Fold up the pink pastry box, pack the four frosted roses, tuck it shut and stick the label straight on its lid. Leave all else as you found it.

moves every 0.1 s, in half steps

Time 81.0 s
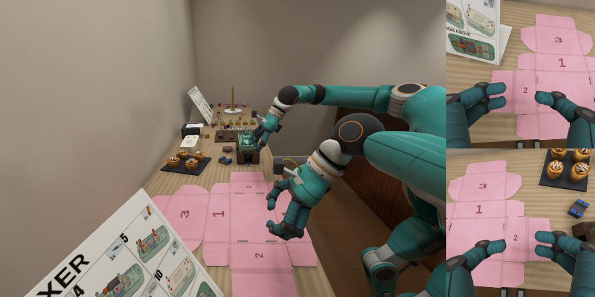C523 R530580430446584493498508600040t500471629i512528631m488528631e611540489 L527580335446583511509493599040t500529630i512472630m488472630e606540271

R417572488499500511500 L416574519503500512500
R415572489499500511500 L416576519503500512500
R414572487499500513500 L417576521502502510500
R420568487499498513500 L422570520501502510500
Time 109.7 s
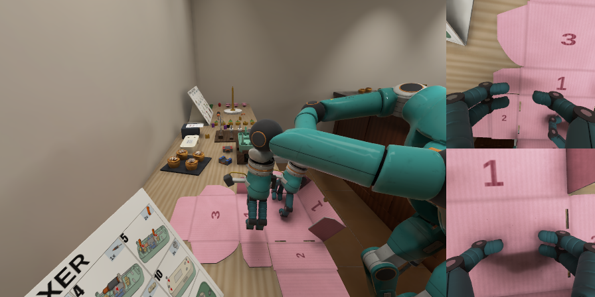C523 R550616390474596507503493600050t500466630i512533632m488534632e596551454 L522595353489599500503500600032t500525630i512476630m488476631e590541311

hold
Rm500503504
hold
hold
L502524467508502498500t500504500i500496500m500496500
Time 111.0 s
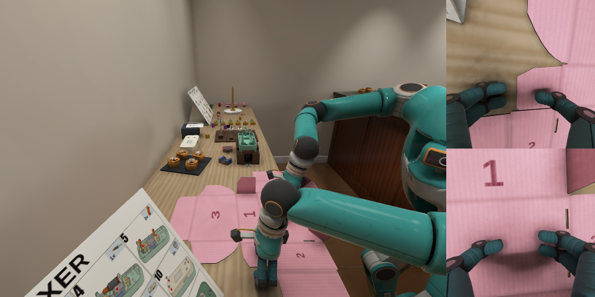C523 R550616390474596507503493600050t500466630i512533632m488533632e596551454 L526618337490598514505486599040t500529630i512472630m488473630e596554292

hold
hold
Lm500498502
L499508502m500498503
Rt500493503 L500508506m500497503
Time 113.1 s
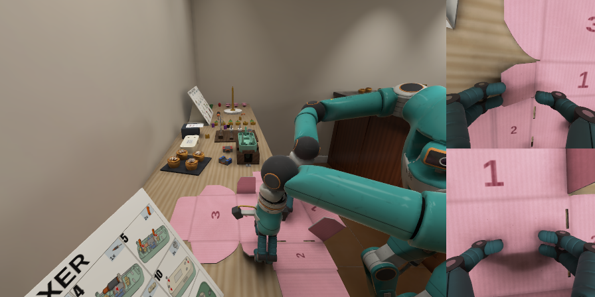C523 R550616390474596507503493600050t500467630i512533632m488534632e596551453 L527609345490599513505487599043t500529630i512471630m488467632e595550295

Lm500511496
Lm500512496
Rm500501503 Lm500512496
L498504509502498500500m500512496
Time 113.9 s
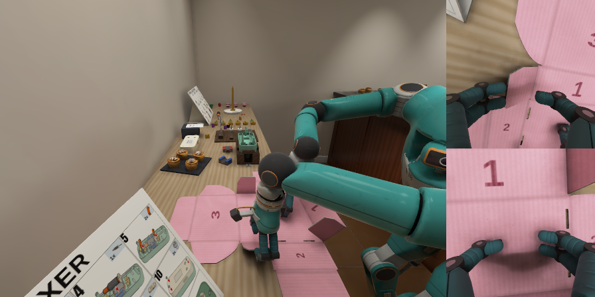C523 R550616390474596507503493600050t500467630i512533632m488534632e596551454 L525607344491599513486486598040t500529630i512472630m488472629e594549296

Rm500500503 L494496518504466493500m500511499
L493496520502468493500
L495494528503476495500m500509501
L496494534501484498500m500507502
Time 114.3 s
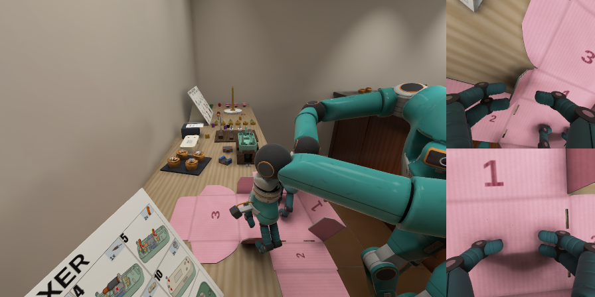C523 R550616390474596507503493600050t500466630i512533632m488534632e596551454 L525604347492599513468485593038t500529630i512472630m488477627e593547300

L497498538502490500500m500504503
L497502536m500499505
L496508524m500495506
Lm500492507
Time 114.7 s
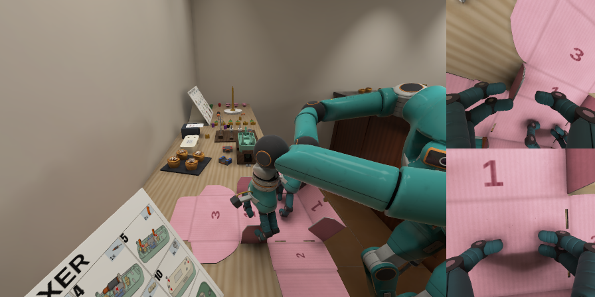C523 R550616390474596507503493600050t500466630i512533632m488533632e596551454 L525601354491599513464484592035t500529630i512472630m488483626e592546304

Lm500490507
Lm500488508
Lm500487508
L498516500m500486508
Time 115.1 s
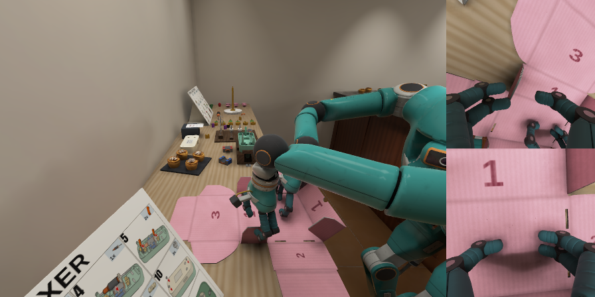C523 R550616390474596507503493600050t500466630i512533632m488533632e596551454 L525601353491599513464484592037t500529630i512472630m488478628e592546304

L500514500m500486508
L500502498m500485508
L500492494500504500500m500485507
L499488490499512502500m500489504
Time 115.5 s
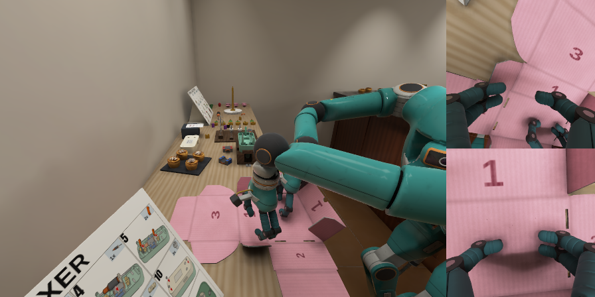C523 R550616390474596507503493600050t500466630i512533632m488533632e596551454 L525600353492599513465485592043t500529630i512472630m488466635e592546303

L498484484499522504500m500503497
L501492481500532506500m500508495
L500498477498538507500m500508496
L500500477498542507500m500505498
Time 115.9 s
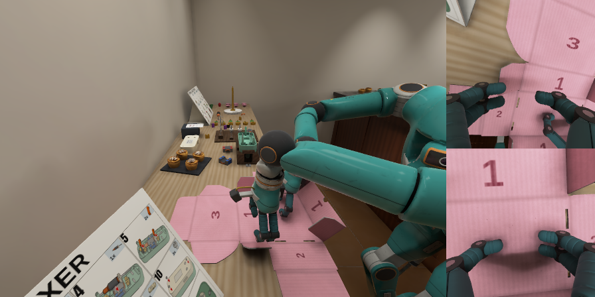C523 R550616390474596507503493600050t500466630i512533632m488533632e596551454 L526597348490599514491485598041t500529630i512472630m488470631e593544299

L501502479498538507500
L498504486499522504500
hold
hold
Rt500494503 L498506499
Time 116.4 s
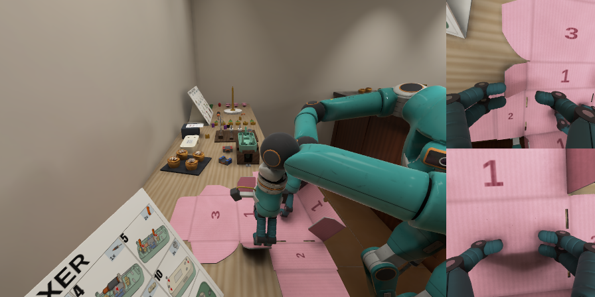C523 R550616390474596507503493600050t500466630i512533632m488533632e596551454 L526597346490598515505486599040t500529630i512472630m488472631e594544296

L499526488
L498550476
Rt500495504 L498562478
L498560492
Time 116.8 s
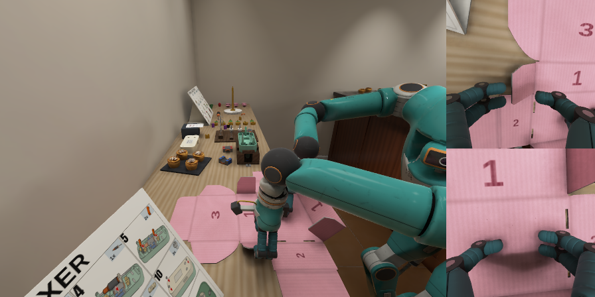C523 R550616390474596507503493600050t500466630i512533632m488533632e596551454 L526605342490598515505486599040t500529630i512472630m488472631e595548293

L498544515
L498526532
L498500542
Rm500499503 L500480549
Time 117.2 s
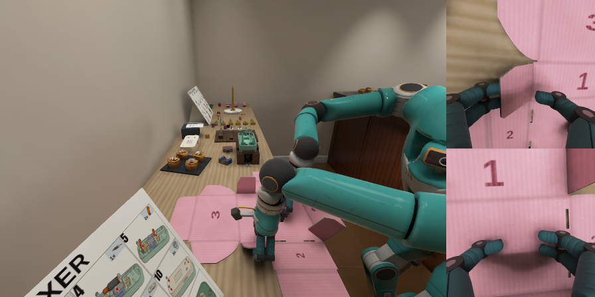C523 R550616390474596507503494600050t500467630i512533632m488534632e596551454 L526611348490598515505486599040t500529630i512472630m488472631e594551297

L500472558
L500480564504500499500
Rt500494503 L499496568508502498500
L500516566508502498500i500501500
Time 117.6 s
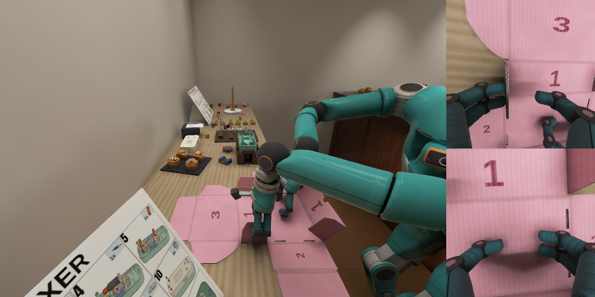C523 R550616390474596507503494600050t500467630i512533632m488534632e596551454 L527606361490598517505483598041t500529630i512471630m488471631e592549306

L500534556506500500500
L498544542504500501500m500501499
Rm500499503 L498544523
L498532509m500501499
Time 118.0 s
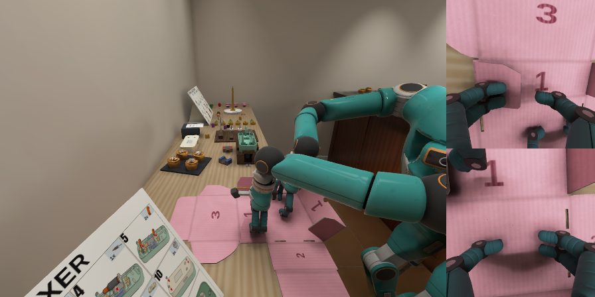C523 R550616390474596507503493600050t500466630i512533632m488534632e596551454 L527614371490597520506480598040t500529630i512472630m488472630e592553313

L499494480499500496500m500501500
L499456455497500495500
L491442442491498496500m500500501
L485450442484498500500
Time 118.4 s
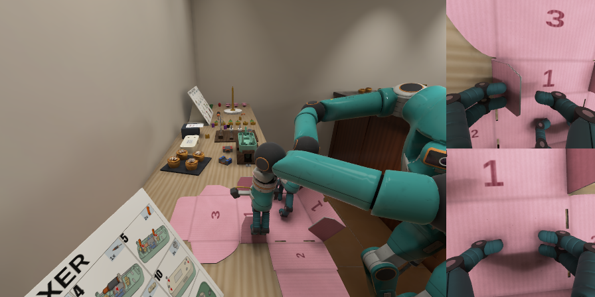C523 R550616390474596507503493600050t500466630i512533632m488534632e596551454 L527607363492598517505483598040t500529630i512472630m488473630e591549309

L473460449476498502500
L465470453474498505500
L474484472482498503500
Rm500499503
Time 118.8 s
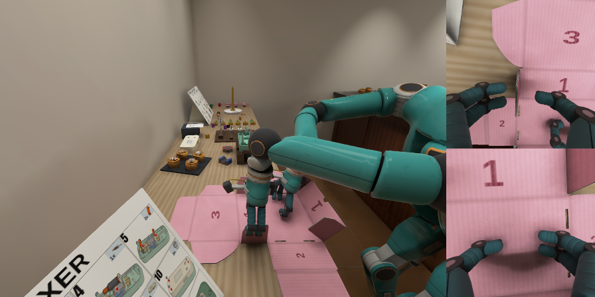C523 R550616390474596507503493600050t500466630i512533632m488533632e596551454 L521600353490599501503499600040t500529630i512472630m488472631e590542312

hold
hold
L497522495t500498500i500502500m500502500
L496540491t500495500i500505500m500505500
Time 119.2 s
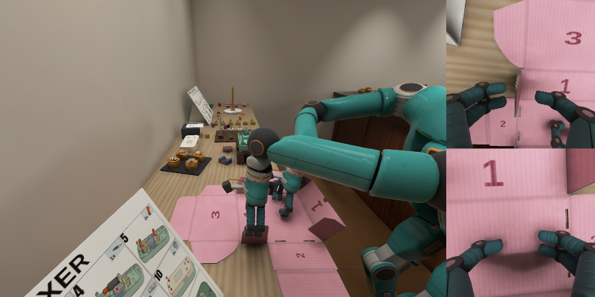C523 R550616390474596507503493600050t500466630i512533632m488533632e596551454 L521601353490599501503500600039t500529630i512472630m488473631e590543312

L494546491
L495536497t500496500i500505500m500505500
L498522500i500505500m500505500
Lt500498500i500505500m500505500
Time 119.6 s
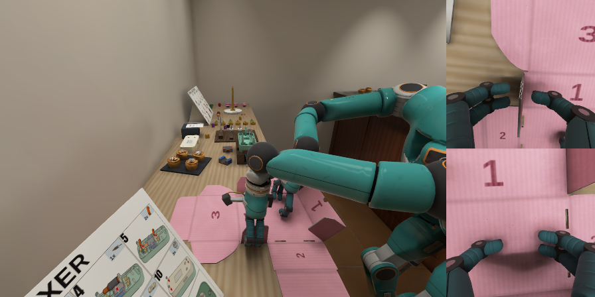C523 R550616390474596507503493600050t500466630i512533632m488533632e596551454 L521608352490599501503500600028t500524630i512478630m488479631e591547313

Rm500498503 Lt500497500i500505500m500505500
Lt500497500i500505500m500505500
Lt500496500i500505500m500505500
L498504499t500496500i500505500m500505500
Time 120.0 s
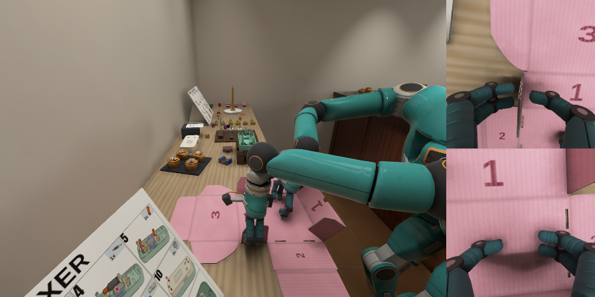C523 R550616390474596507503493600050t500466630i512533632m488533632e596551454 L521608352490599501503500600019t500521630i512484630m488484631e591546313

Lt500496499i500505500m500505500
Lt500496499i500505500m500505500
Lt500496500i500505500m500505500
Lt500496500i500505500m500505500
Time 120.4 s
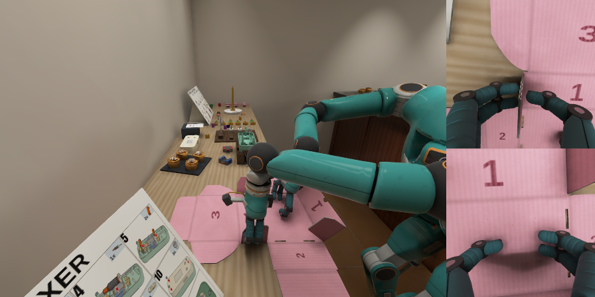C523 R550616390474596507503493600050t500466630i512533632m488533632e596551454 L521608352490599501503500600010t500516629i512489630m488489631e591547312

Lt500496500i500505500m500505500
Rt500495503 Lt500495500i500505500m500505500
Lt500495500m500503500
Lt500500499i500501500m500501500
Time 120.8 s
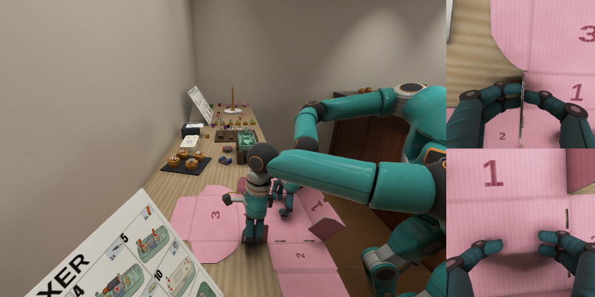C523 R550616390474596507503493600050t500466630i512533632m488533632e596551454 L521608352490599501503500600000t500511630i512494631m488495631e591547312

L500498502500500508500t500496497i500503497m500504497
L507492504499500519500t500492494i500507495m500507495
L515488502499500527500t500488492i500510493m500510493
L519484501500500533500
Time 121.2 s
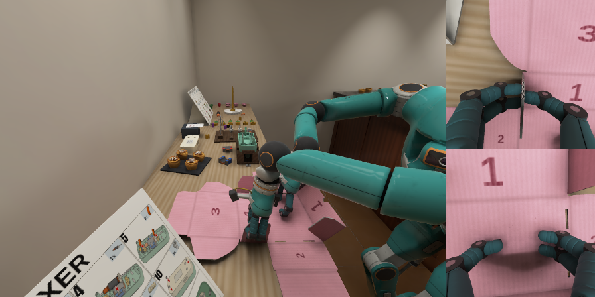C523 R550616390474596507503493600050t500466630i512533632m488533632e596551454 L523607353477597500503501600000t500510629i512495630m488495630e592547303

L523484500503500534500t500489493i500510495m500510494
L529486499503500534500
L535488501501500527500
L544490501500500516500t500488492i500510494
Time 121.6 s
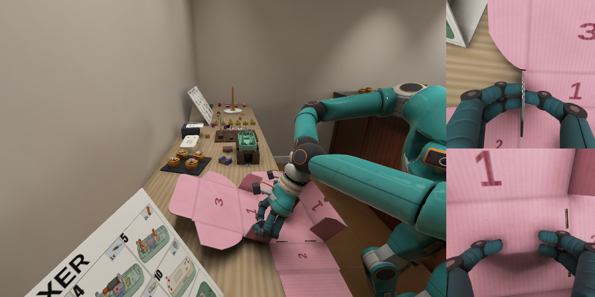C523 R550616390474596507502493600050t500466630i512533632m488533632e596551454 L529604352454589501503500600000t500510629i512495630m488496631e596547289

Rt500496503 L548496502500502508500
L550506502501502504500
L548516502500502502500
L544522501500502500500
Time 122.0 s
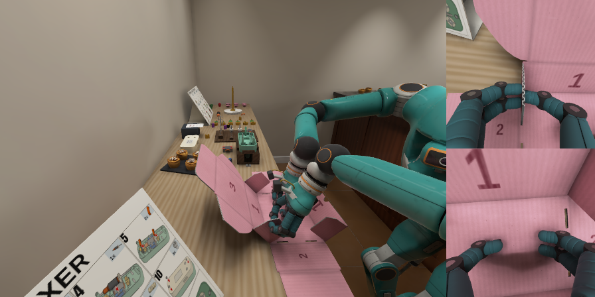C523 R550616390474596507502493600050t500466630i512533632m488533632e596551454 L538603352448585502503500600000t500510629i512495630m488496631e599547283

L535528501498502500500
L529530501
Rt500497503 L525532500
L523532500500500498500
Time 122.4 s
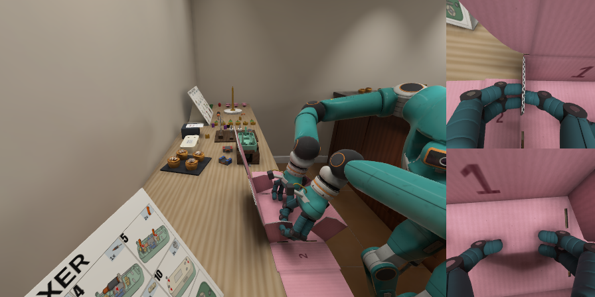C523 R550616390474596507502494600050t500466630i512533632m488533632e596551454 L545606352446584502503500600000t500510629i512495630m488496631e601549281

L515528500
hold
Lt500489493m500511492
hold
hold
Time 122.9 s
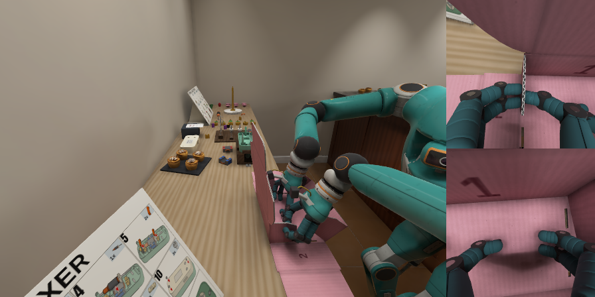C523 R550616390474596507502493600050t500466630i512533632m488533632e596551454 L547607352445584502503499600000t500510629i512495630m488495631e601550280

L502516500
Rt500498503 L504520499
L504520499i500509496
Rm500499502
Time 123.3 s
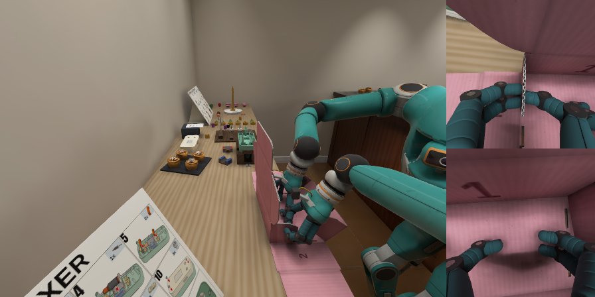C523 R550616390474596507502494600050t500466630i512533632m488533632e596551454 L548608352446584502503499600000t500510629i512495629m488495631e601551280

hold
hold
R497496505t500504501i500495499m500494500
R500462506500500500500t500505500m500494499
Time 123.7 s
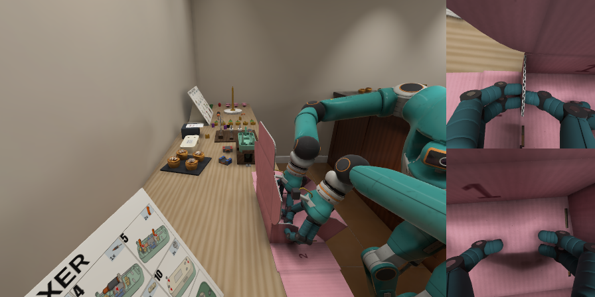C523 R550616390474596507502494600050t500466631i512533632m488533632e596551454 L548609352446584502503499600000t500510628i512495630m488495631e601551280

R501430506499498504500t500505498m500496498
R510414508496496509500i500496499m500498498
R517412518496496516500t500502499i500499500 Lt500489494m500512491
R523414527493496520500t500508497i500495498m500495498
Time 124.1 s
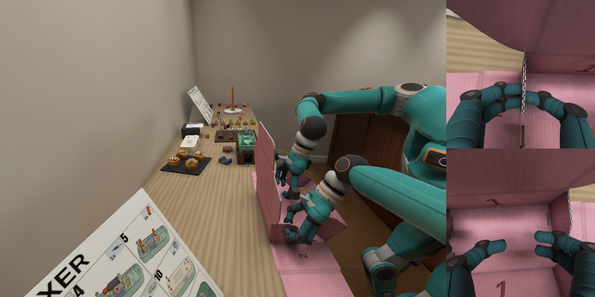C523 R552601392469595505501495600040t500471630i512527630m488528630e596542461 L548609352446584502503499600000t500510628i512495630m488495631e601551280

R531436542494498524500t500502500i500499500m500498500
R538460558495498528500t500503499i500497499m500497500
R546490575498500532500t500497501i500501501m500501501
R549510580498500532500t500498501
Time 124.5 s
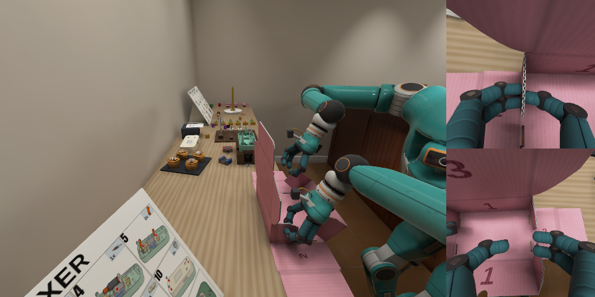C523 R560588405448585500500500600033t500475629i512525630m488525630e604537478 L548609352446584502503499600000t500510628i512495630m488495631e601551280

R534512551499500519500
hold
R498502499
hold
